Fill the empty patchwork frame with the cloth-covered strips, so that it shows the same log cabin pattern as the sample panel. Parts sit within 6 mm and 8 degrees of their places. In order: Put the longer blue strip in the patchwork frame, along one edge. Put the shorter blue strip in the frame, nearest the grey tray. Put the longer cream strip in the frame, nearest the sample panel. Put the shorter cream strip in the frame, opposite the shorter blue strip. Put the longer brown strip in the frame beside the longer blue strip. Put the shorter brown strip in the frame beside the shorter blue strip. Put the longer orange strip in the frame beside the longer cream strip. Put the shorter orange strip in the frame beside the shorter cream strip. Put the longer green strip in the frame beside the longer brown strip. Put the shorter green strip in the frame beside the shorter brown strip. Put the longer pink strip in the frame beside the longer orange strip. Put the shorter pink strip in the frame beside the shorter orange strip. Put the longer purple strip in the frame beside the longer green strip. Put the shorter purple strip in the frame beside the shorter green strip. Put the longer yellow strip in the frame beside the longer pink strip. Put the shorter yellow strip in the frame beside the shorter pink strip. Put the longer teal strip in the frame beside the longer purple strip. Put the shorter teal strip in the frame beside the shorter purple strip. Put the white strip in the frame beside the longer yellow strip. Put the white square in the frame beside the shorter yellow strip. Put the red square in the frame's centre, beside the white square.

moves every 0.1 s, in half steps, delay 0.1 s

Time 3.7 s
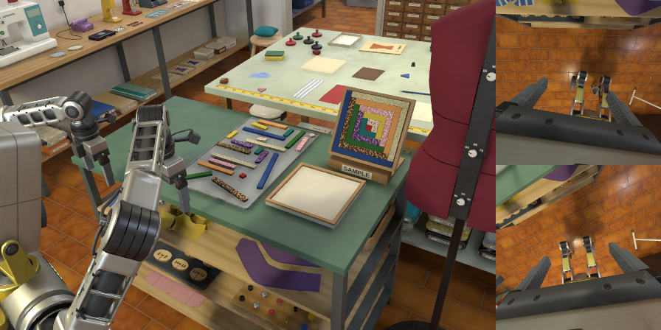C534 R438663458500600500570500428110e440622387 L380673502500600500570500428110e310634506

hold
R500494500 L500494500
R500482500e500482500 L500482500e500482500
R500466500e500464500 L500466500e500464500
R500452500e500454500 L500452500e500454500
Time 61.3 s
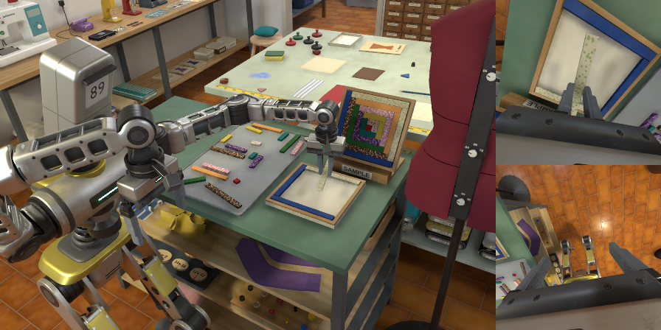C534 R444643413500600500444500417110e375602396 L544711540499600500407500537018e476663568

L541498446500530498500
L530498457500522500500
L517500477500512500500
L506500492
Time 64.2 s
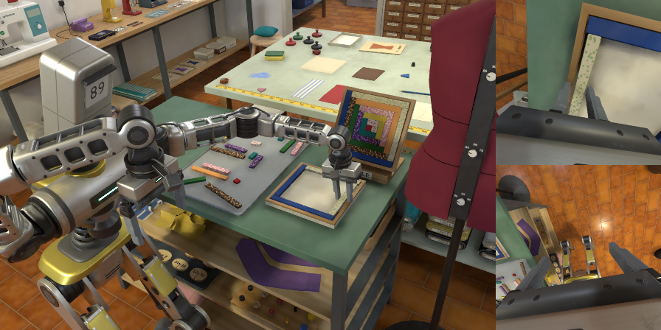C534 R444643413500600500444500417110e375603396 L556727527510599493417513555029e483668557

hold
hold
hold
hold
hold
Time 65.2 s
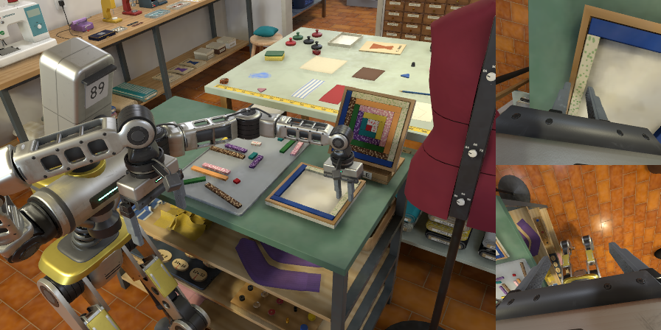C534 R444643413500600500444500417110e375603396 L556725527507600495417508555029e484668553

L478448501506490506500
L464448504500482502500
L452456504500474500500
L440474501500468500500
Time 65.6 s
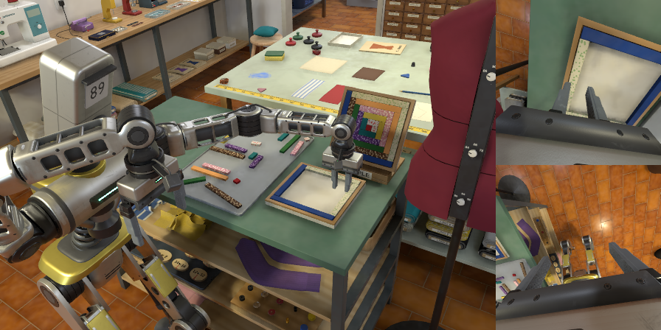C534 R444643413500600500444500417110e375603396 L552715528500600500413500549029e484664553

L432492501500464500500
L428504503498462502500
L428506503498462502500
L428504501500462502500
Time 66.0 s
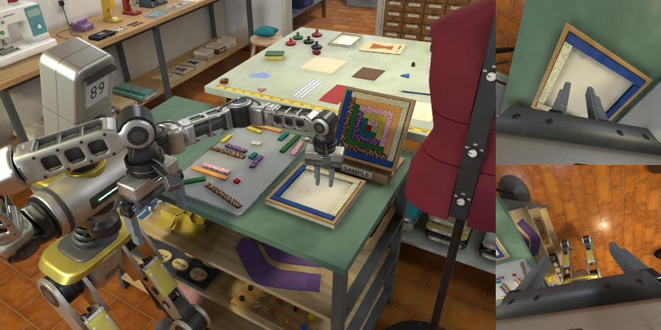C534 R444643413500600500444500417110e375603396 L538712528501600500403501526029e477664567

L428504501500462502500
L428504501500462502500
L428504503498462502500
L428504503498464502500
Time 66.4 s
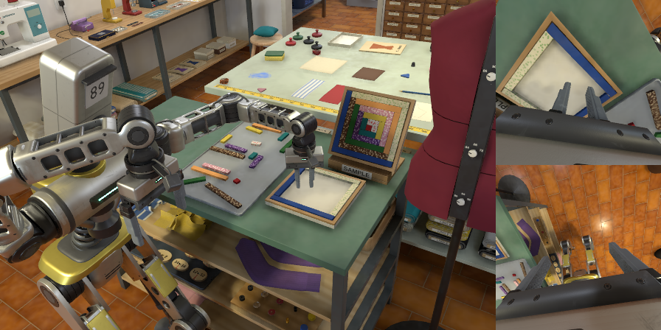C534 R444643413500600500444500417110e375603396 L523712528501600500400501498029e470664576

L428504501500464502500
L428504501500462502500
L430504503500462500500
L430504503500462500500
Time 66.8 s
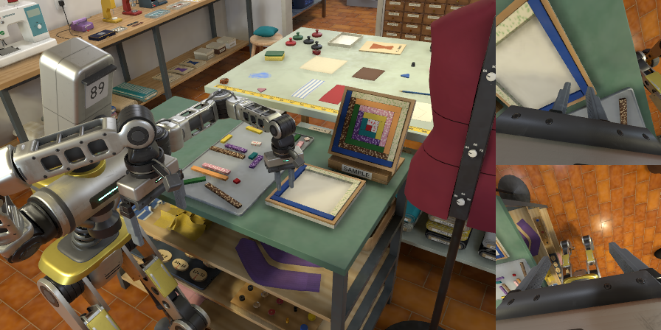C534 R444643413500600500444500417110e375603396 L508713529500600500404500471029e461664584

L430504501500462502500
L428504501500464502500e465502524
L430502503500464502500e465504522
L442502503500470502500e469502519
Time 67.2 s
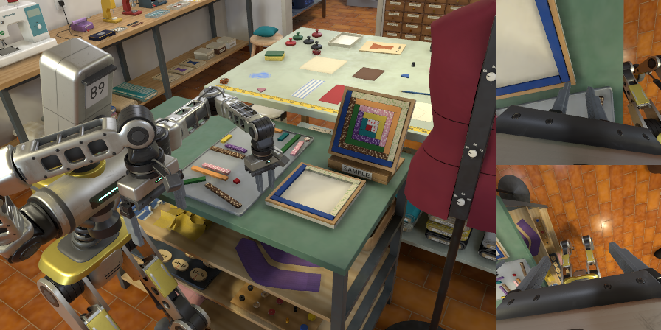C534 R444643413500600500444500417110e375603396 L492714529501600500416501446029e453663589

L458502502498478500500e475500513
L478502501498488500500
L492500500
hold
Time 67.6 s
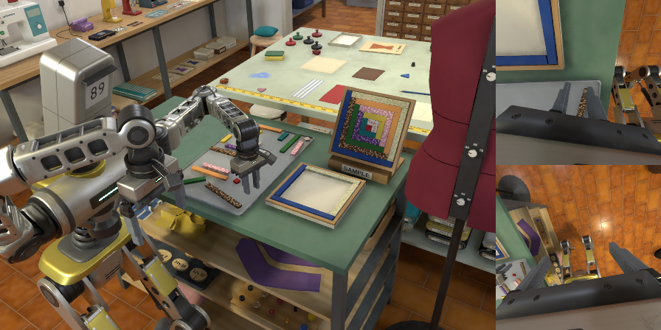C534 R444643413500600500444500417110e375603396 L483714529501600500426500433029e448663592

hold
B498500500
B491500500
B477500500
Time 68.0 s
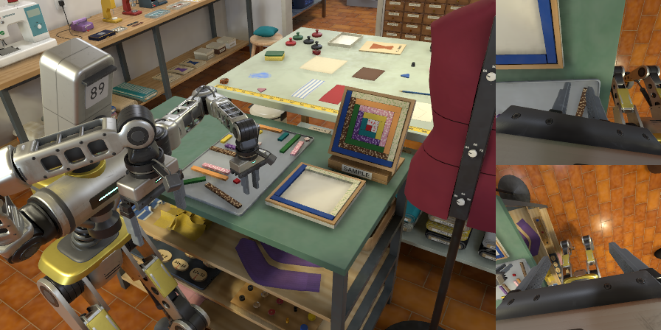C534 R444643413500600500444500417110e375603397 L482714529500600500426500433029e447663592

B462500500
B450500500
B444500500
B444500500
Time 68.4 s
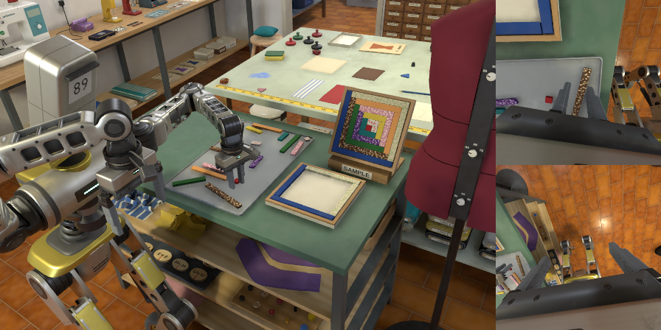C534 R430643423500600500444500417110e364603404 L468714539500600500426500433029e436663600

B450500499
B460500499
B474500500
hold
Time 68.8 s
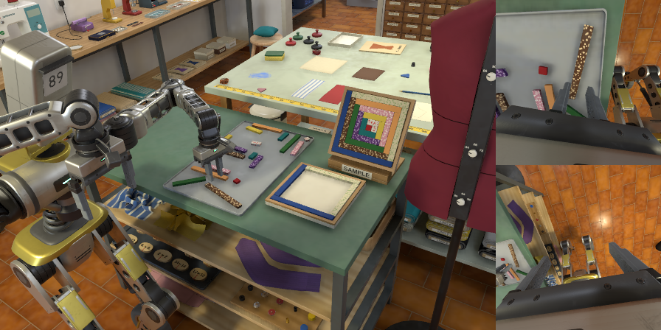C534 R412643434500600500444500417110e345603416 L452714550501600499426500433029e418663612

hold
hold
hold
hold
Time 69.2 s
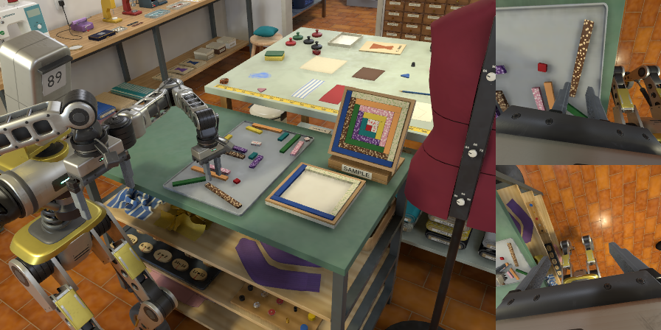C534 R412643434500600500444500417110e343603418 L451714550500600500426500433029e416663614

hold
hold
L502500498
L506500498
hold
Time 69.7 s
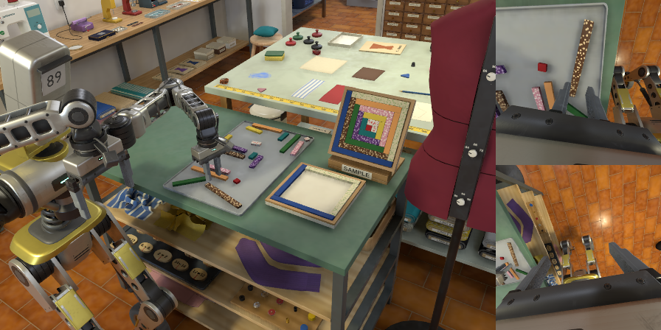C534 R412643435500600500444500417110e344603418 L451714550500600500426500433029e416663613

hold
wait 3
L502500498
hold
hold
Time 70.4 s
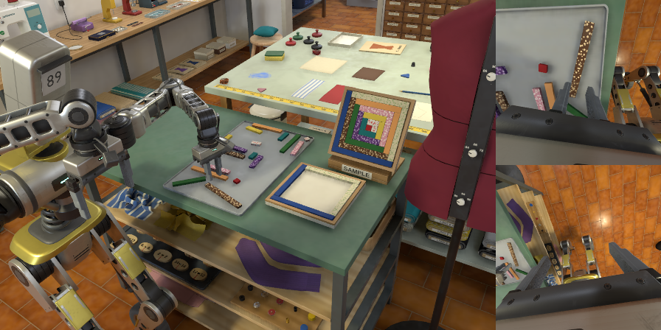C534 R412643435500600500444500417110e343603418 L452714550500600500426500433029e417663613

hold
L521536481
L538570466
L529576473
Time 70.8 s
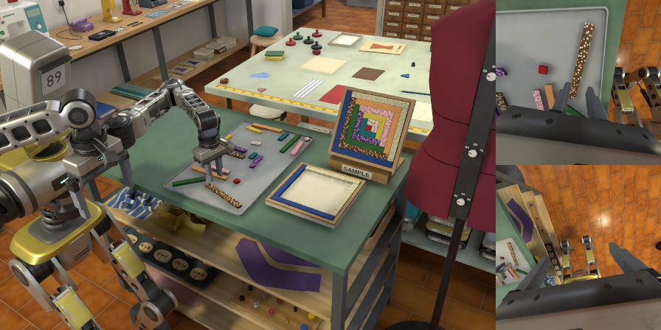C534 R412643435500600500444500417110e343603418 L454717549501600499426500433029e419663612

L512558491
L502534498
L500516500
hold
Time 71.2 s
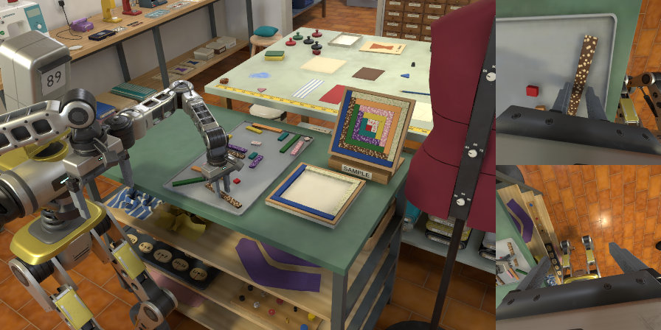C534 R412643435500600500444500417110e343603418 L458729545500600500426500433029e425664609

hold
hold
L500500500500500500471
hold
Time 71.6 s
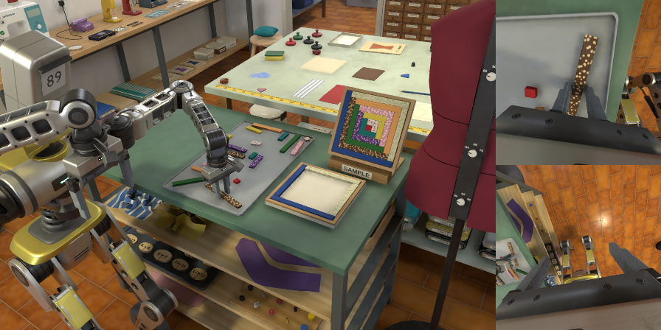C534 R412643435500600500444500417110e343603418 L457730545500600500426500433029e424664609

hold
hold
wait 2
L500484500
L502466498
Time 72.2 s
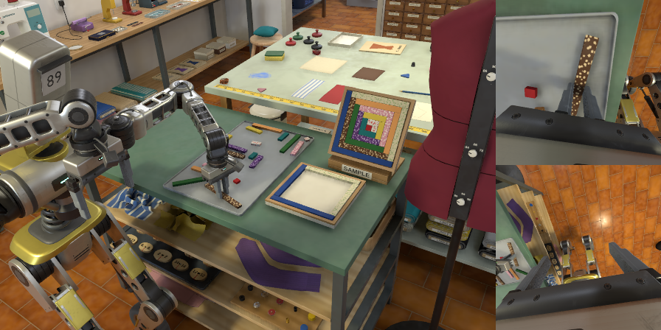C534 R412643435500600500444500417110e343603418 L457730545500600500426500433018e424664609

L512452497500498500500
L528446495
L548442492500494500500
L567446489500492500500
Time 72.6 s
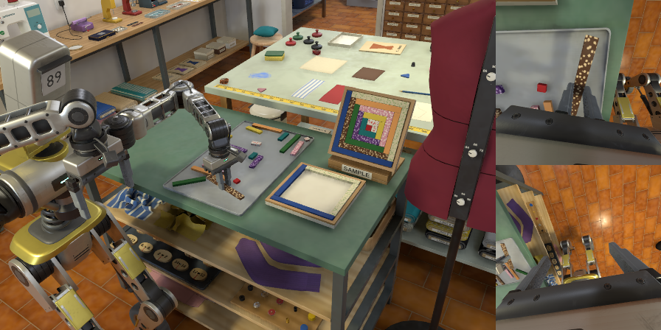C534 R412643435500600500444500417110e343603418 L461719545500600499427500432018e425664608

L585466484500490500500
L595484482500490500500
L599494483502488500500
L601496483502488498500e553498444
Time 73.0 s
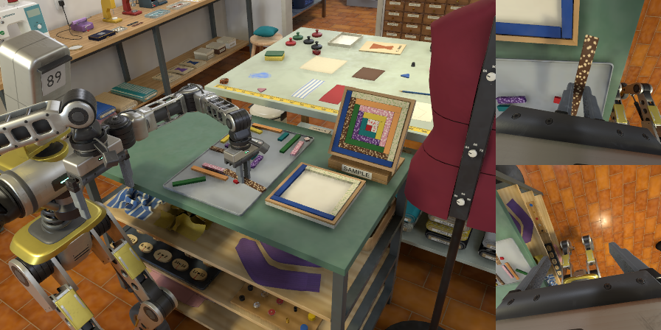C534 R412643435500600500444500417110e343603418 L480713541499600499432499427018e435664600

Re500498498 L601496481500488498500e549494440
L601496483500488498500e547496432
L601498483500488498500e545500426
L599498483500488498500e544496418
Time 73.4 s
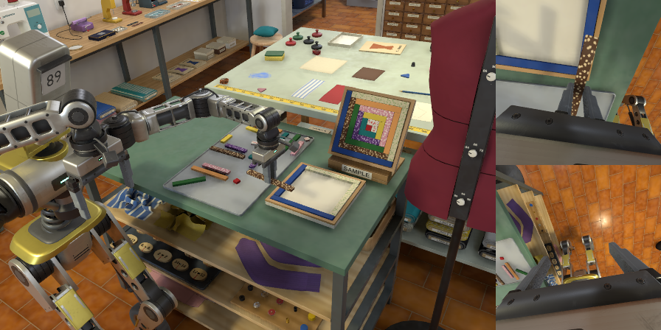C534 R412643435500600500444500417110e343603418 L501712538499600499439499421018e446664587

L585496486500490496500e535492426
L563496489500494496500
L534500496502496498500
hold
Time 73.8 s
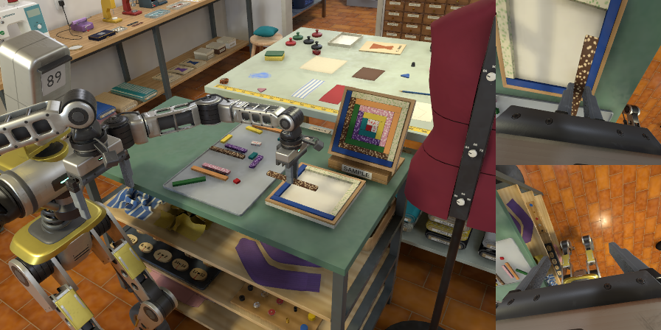C534 R412643435500600500444500417110e343603418 L516711535500600499444499417018e454663571

hold
hold
B505500500
B516500500
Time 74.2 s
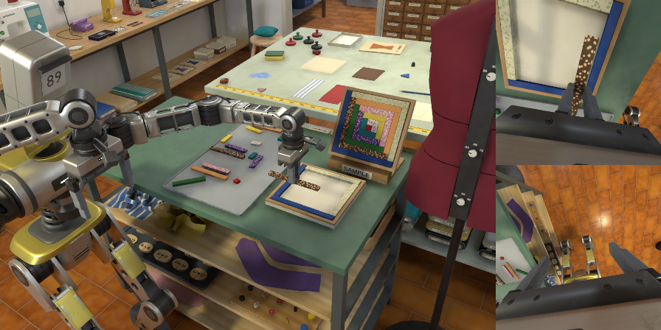C534 R412643435500600500444500417110e343603418 L517711535500600500445500417018e454663570

B529500500
B533500500
L502502498 B526500500
hold
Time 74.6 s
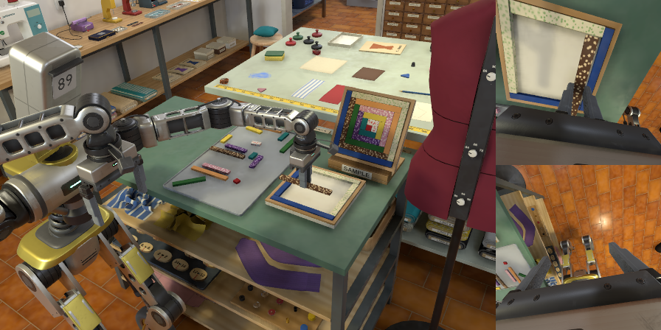C534 R422643428500600500444500417110e352603412 L527711528500600500445500417018e463663564

hold
hold
hold
hold
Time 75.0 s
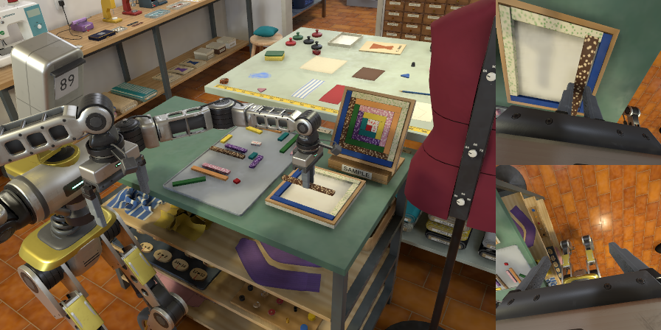C534 R422643428500600500444500417110e354603411 L528711528500600500445500417018e465663563

hold
hold
L500500502
hold
hold
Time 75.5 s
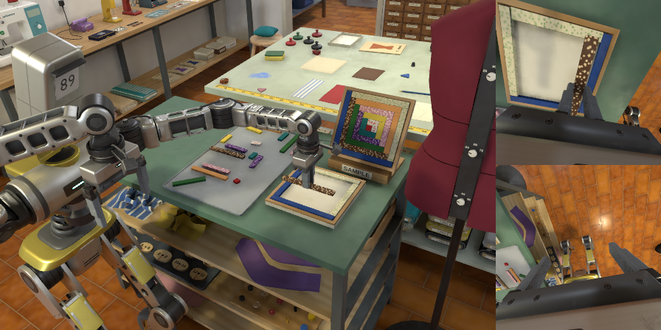C534 R423643428500600500444500417110e354603411 L528711528500600500445500417018e465663563

hold
hold
hold
L498500502
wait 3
L491538488488500505500
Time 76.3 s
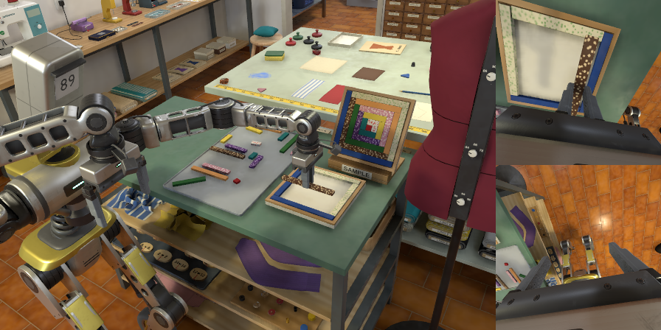C534 R423643428500600500444500417110e354603411 L527711528500600500445500417018e465663563

L483572477476500509500
L487572483480500505500
L496544494488500497500
L496520500
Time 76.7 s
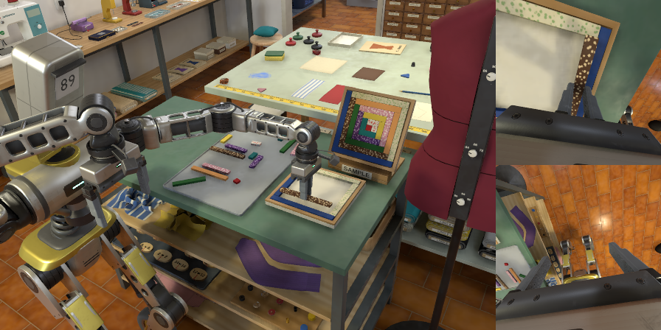C534 R423643428500600500444500417110e354603411 L525722525496599489445488417018e464668566

L494510504
L496508502504500504500
L498512504508500510500
hold
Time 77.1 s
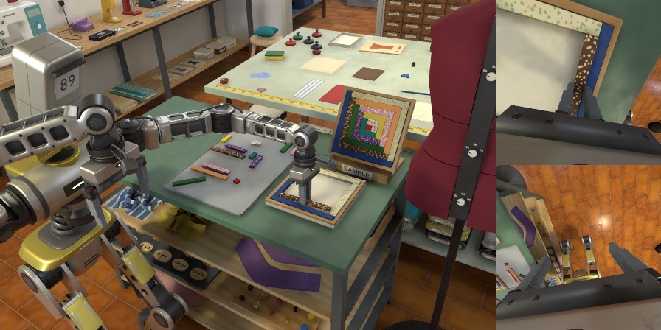C534 R423643428500600500444500417110e354603411 L525725525497599487445488418018e463669567

L498504502
hold
L498502502502500502500
hold
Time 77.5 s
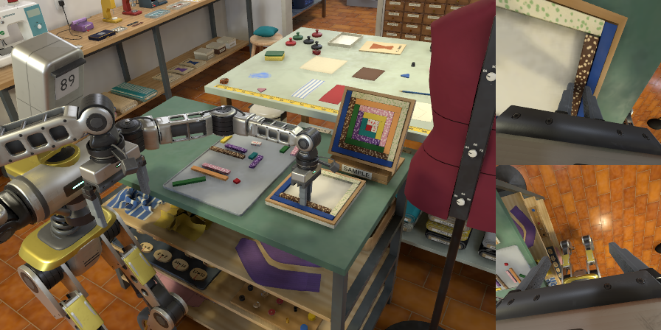C534 R423643428500600500444500417110e354603411 L525726525494599489445488417018e464670564

hold
L498500504500500500511
hold
hold
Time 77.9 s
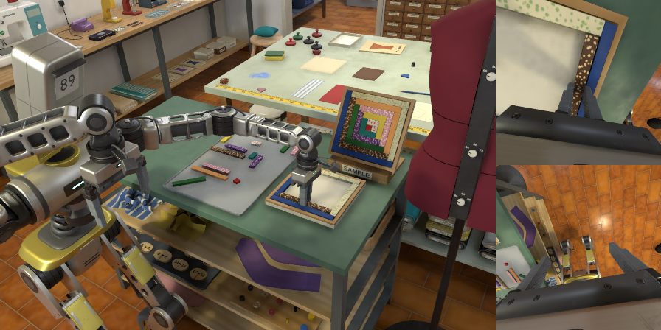C534 R423643427500600500444500417110e354603411 L525726525494599489445487418018e464670564

hold
hold
hold
L500500498
L496500492
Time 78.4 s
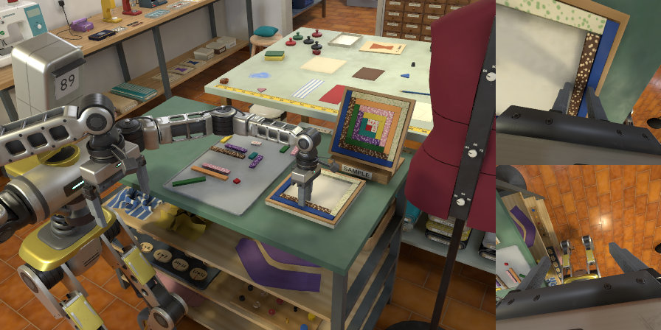C534 R423643428500600500444500417110e354603411 L524726526493599489445487417029e464670564

L491500486
L492500490
L496500496
hold
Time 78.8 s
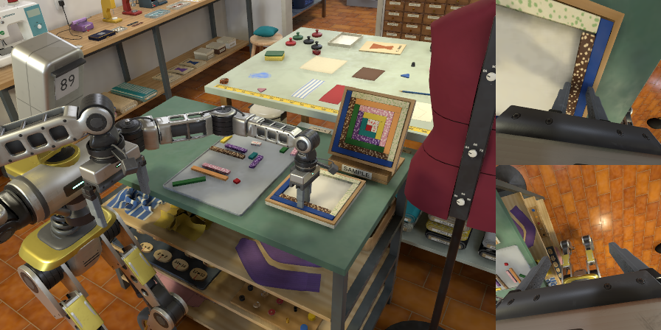C534 R423643428500600500444500417110e354603411 L523726524493599490445488417030e464670564

hold
L502498502
L504496504502500500500
L504482506512500493500
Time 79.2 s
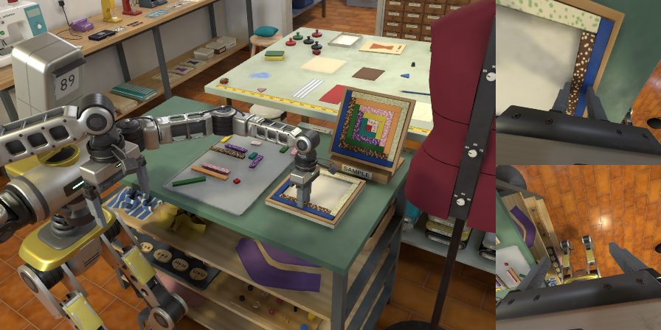C534 R423643428500600500444500417110e354603411 L523726524493599490445488417029e464670564

L502468508521500487500
L495454516515500489500
L483448525
L468450543e478478553
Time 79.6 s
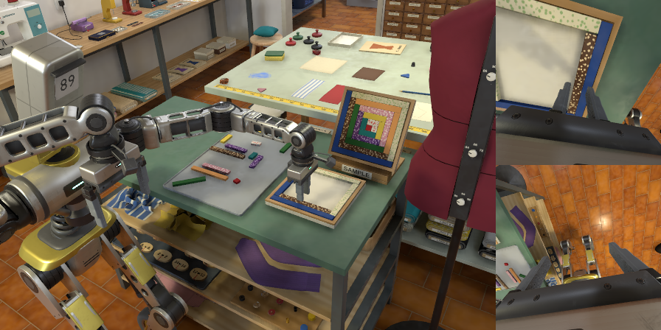C534 R423643427500600500444500417110e354603411 L523719526500600500445500417029e464667566

L453456558
L441476573
L434494583
L432502587500498502500
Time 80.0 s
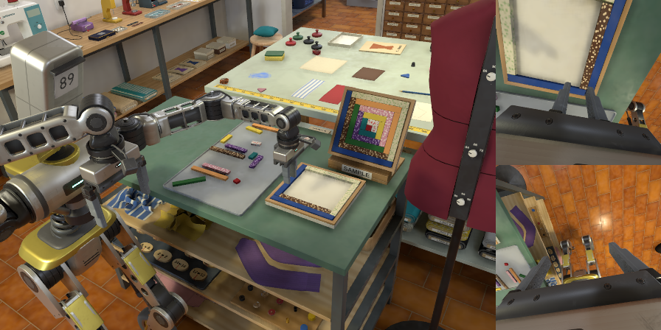C534 R423643427500600500444500417110e354602410 L512712540501600500445500417029e456664580

L430504587
L430504587
L432504587e419500566
L432504587e415504560
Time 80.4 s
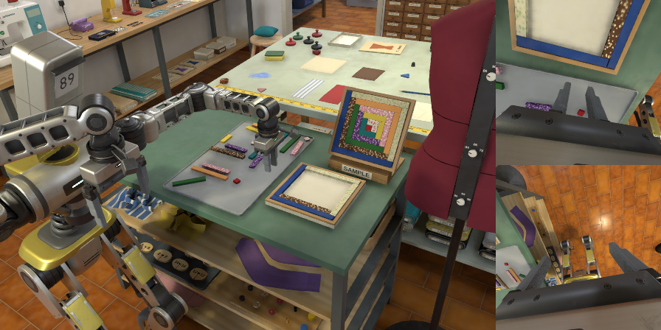C534 R423643428500600500444500417110e354602410 L497712558501600500445500416029e441663598

L432504587e412504552
L430502587e408502546
L430502587
L432504587
